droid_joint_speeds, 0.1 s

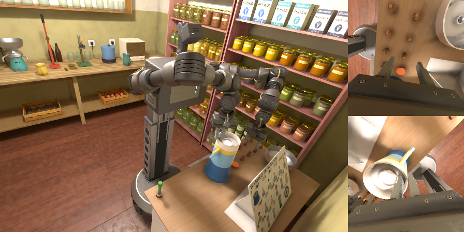R joints 121 1 -108 107 -64 25 50, 437 -5 1127, -1 0 -100, -55 -84 0, 16. L joints 103 38 -116 113 -70 2 77, 481 278 990, 0 0 -100, 100 8 0, 57. Torso joints 815. Base. Camera 847 -634 1685, -65 52 -55, 57 82 11

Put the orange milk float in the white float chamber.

[0.21, 0.37, -0.12, 0.34, 0.12, 0.08, -0.04, 0.69, -0.35, -0.53, 0.03, -0.26, 0.14, -0.22, 0.29, 0.48, -0.006, 0.000, 0.000, 0.00]
